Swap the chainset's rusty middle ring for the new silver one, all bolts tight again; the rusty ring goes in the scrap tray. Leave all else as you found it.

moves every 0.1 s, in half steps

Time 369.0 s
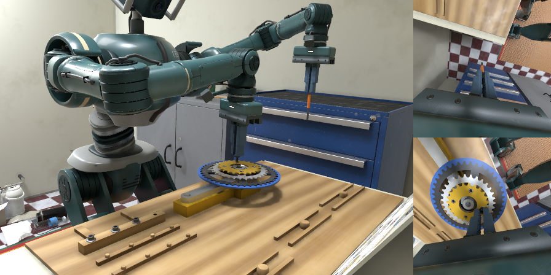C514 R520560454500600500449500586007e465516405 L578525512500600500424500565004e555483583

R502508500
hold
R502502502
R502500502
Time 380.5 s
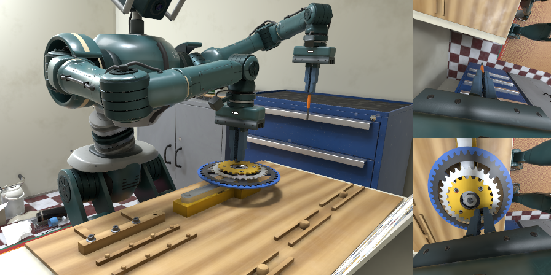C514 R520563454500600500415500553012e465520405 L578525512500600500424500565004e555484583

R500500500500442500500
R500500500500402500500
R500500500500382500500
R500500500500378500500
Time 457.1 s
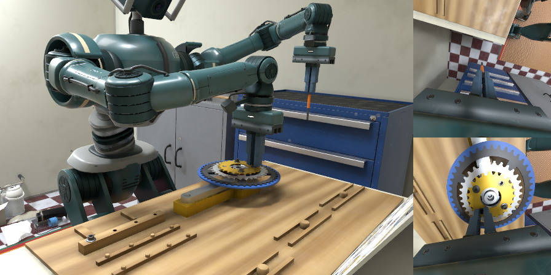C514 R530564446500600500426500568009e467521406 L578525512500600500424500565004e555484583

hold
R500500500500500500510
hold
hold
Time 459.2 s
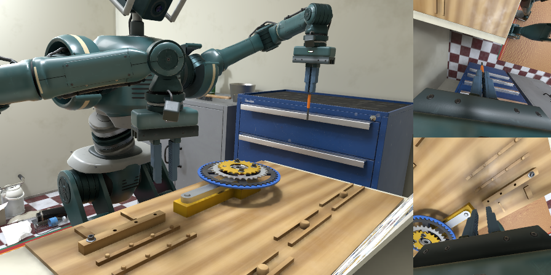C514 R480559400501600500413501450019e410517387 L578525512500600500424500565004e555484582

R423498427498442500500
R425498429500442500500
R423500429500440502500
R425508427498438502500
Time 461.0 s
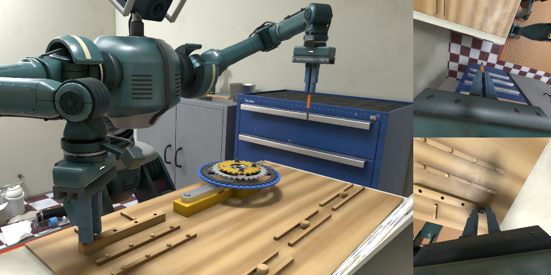C514 R456574377500600500484500401019e383519394 L578525512500600500424500565004e555484582

hold
R498500500500500500481
hold
hold
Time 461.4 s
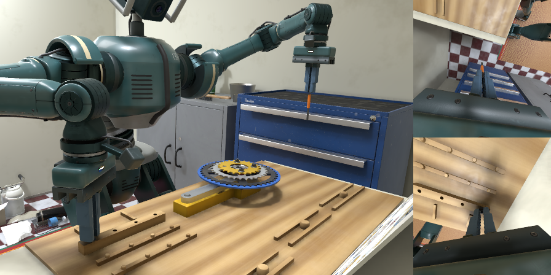C514 R456574376500600500484500401009e383519394 L578525512500600500424500565004e555484582

hold
R500498500
R500484500
R502462500500492500500
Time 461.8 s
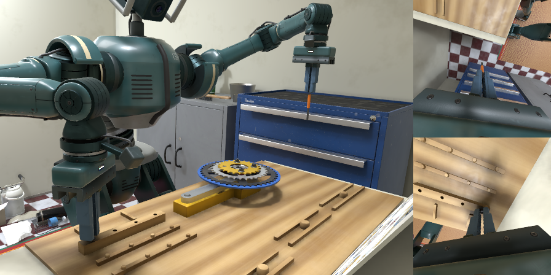C514 R456573376500600500484500401007e383519394 L578525512500600500424500565004e555484582

R504434504500452500500
R508418510500410500500
R524434530500388500500
R544462552500384500500
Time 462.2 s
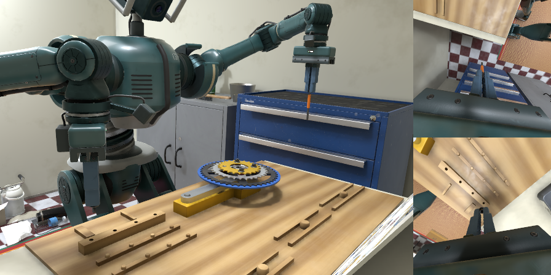C514 R457560378501600500526500404007e385517393 L578525512500600500424500565004e555484582

R559486573500384502500
R567496581498384502500e564498479 Le500500500
R569502583500384500500e572500481
R569502583500382500500e578500483
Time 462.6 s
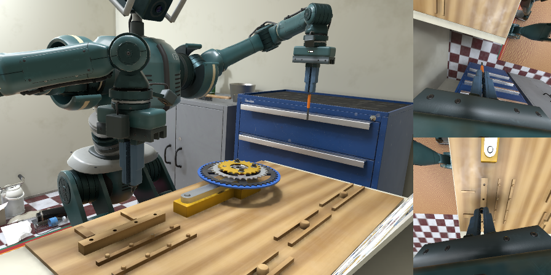C514 R471557395500600499594500465007e398517388 L578525512500600500424500565004e555484582

R569502585500382500500
R569502583500384500500
R567502583502384500500
R567502583502384500500
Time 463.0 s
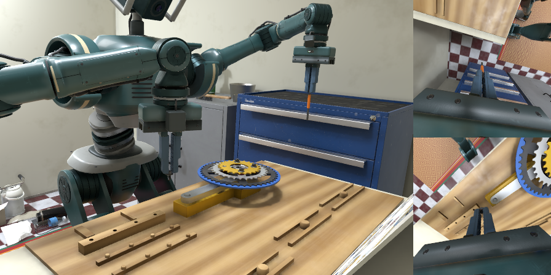C514 R485558413500600500588500547007e417518387 L578525512500600500424500565004e555484582

R569502583500384500500e600498509
R569502583500384500500
R569500583500384500500e596486521
R569500583500384500500e596472531
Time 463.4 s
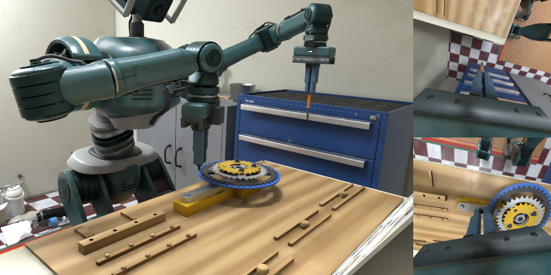C514 R500558430499600500523500597007e438517390 L578525512500600500424500565004e555485582

R569500583500384498500
R563502577500392498500
R540506548500430500500
R514508518500472500500
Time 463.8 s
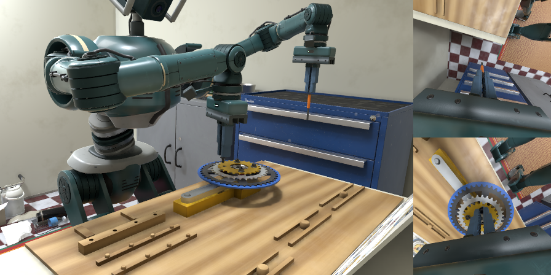C514 R512558445500600499453500588007e455515398 L578525512500600500424500565004e555484582

hold
R498504498
hold
hold
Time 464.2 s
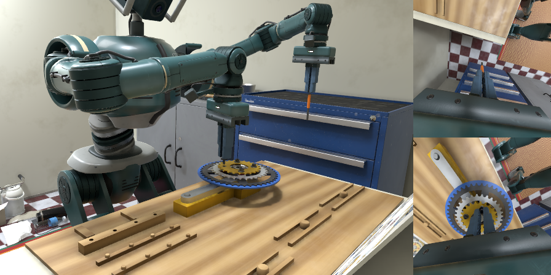C514 R512559445500600500451500587007e455515397 L578525512500600500424500565004e555484582

hold
R498504498
R498510496
R498512498
R500508500
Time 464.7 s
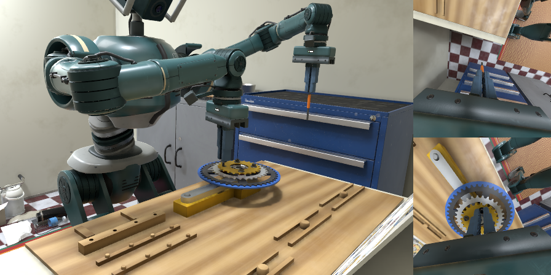C514 R512561445500600500452500588007e455516397 L578525512500600500424500565004e555484582

R502506502
R504506502
hold
R504506502
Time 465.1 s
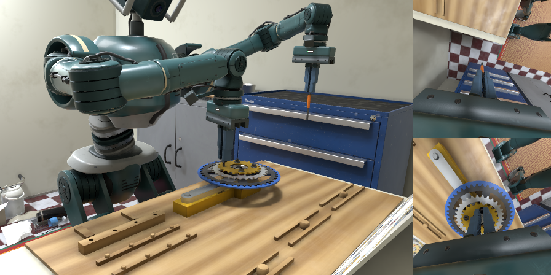C514 R512561445500600499452500588007e455516397 L578525512500600500424500565004e555484582

R502506502
R500506500
hold
hold
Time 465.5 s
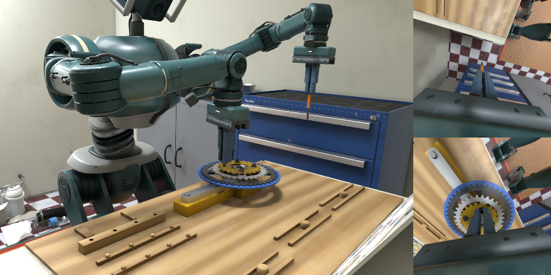C514 R512562445500600500452500588007e455516397 L578525512500600500424500565004e555484582

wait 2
R500504500
R500508500
R500510498
R498508498
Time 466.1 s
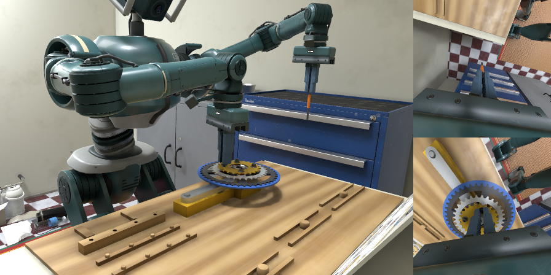C514 R512563445500600500452500587007e455517397 L578525512500600500424500565004e555484582

R500500500
hold
hold
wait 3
R498500498500550500507
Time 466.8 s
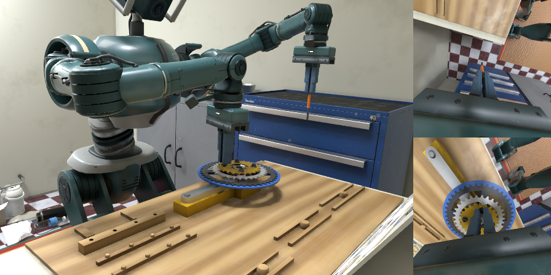C514 R512563445500600500452500588007e455517397 L578525512500600500424500565004e555484582

R498502498500600500500
R498502500500622500500
R498502500500624500500
R498502500500624500500
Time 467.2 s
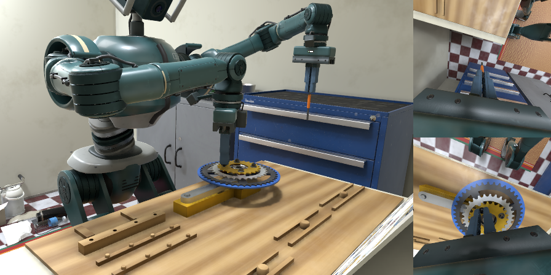C514 R512563445500600500528500596008e455517397 L578525512500600500424500565004e555484582

R498502500500624500500
R500502502502622500500
R500502502502624500500
R500502502500624500500
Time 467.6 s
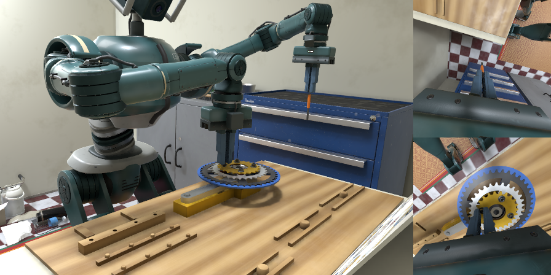C514 R512563445500600500592500538008e455517397 L578525512500600500424500565004e555484582

R500502502500624500500
R502502502500624498500
R502502502502624498500
R502502502500622498500
